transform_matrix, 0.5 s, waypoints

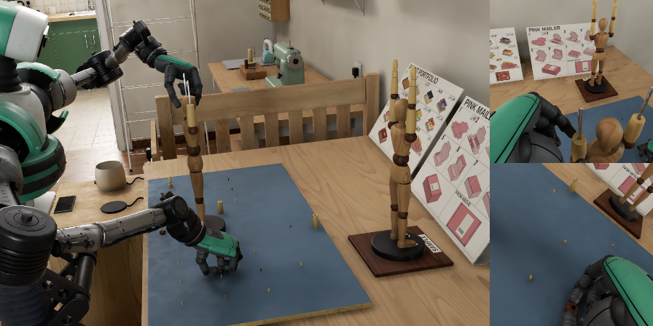R 461 -208 11, -1 10 -99, 99 17 1, 3, tips 18 33 106, 18 58 108, 6 43 66, -10 40 59, -21 40 53. L 436 56 343, 1 -57 -82, -100 0 -2, 16, tips 15 -25 124, 15 -69 126, 7 -44 73, -10 -40 66, -22 -40 59. Base. Camera 385 -1270 679, 13 92 -36, 98 -16 -7
right matrix: -0.172 0.985 -0.013 0.461 0.980 0.172 0.104 -0.208 0.105 0.005 -0.994 0.011; gripper: 0.003; thumb: 0.018 0.033 0.106; index: 0.018 0.058 0.108; middle: 0.006 0.043 0.066; ring: -0.010 0.040 0.059; little: -0.021 0.040 0.053
left matrix: -0.011 -1.000 0.012 0.436 -0.818 0.002 -0.575 0.056 0.575 -0.016 -0.818 0.343; gripper: 0.016; thumb: 0.015 -0.025 0.124; index: 0.015 -0.069 0.126; middle: 0.007 -0.044 0.073; ring: -0.010 -0.040 0.066; little: -0.022 -0.040 0.059
base: 0.000 0.000 0.000

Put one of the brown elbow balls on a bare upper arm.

right matrix: -0.171 0.985 -0.021 0.459 0.980 0.172 0.102 -0.202 0.104 -0.004 -0.995 0.067; gripper: 0.000; thumb: 0.018 0.036 0.105; index: 0.019 0.053 0.106; middle: 0.006 0.045 0.063; ring: -0.010 0.042 0.056; little: -0.021 0.041 0.052
left matrix: 0.048 -0.998 0.044 0.435 -0.827 -0.064 -0.559 0.084 0.560 -0.010 -0.828 0.346; thumb: 0.015 -0.026 0.124; little: -0.021 -0.039 0.060
